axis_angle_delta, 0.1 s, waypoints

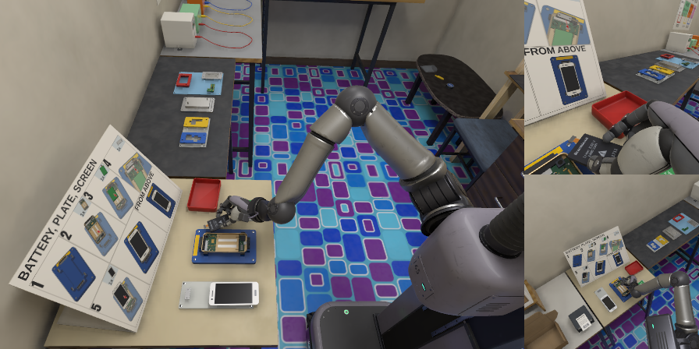R 583 -203 63, 64 24 -73, 37 -93 3, 12, tips 12 22 105, 12 55 106, 6 38 53, -8 36 46. Base. Camera 507 259 802, -4 -65 -76, -100 2 4

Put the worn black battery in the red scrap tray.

position: 1.3 -2.5 0.0; rotation: -0.06 0.13 0.99 12.1; gripper: 0.0; thumb: 0.1 1.1 -0.3; index: 0.2 -1.1 -0.4; middle: 0.0 0.0 0.0; ring: 0.0 0.0 0.0
base: 0.0 0.0 0.0
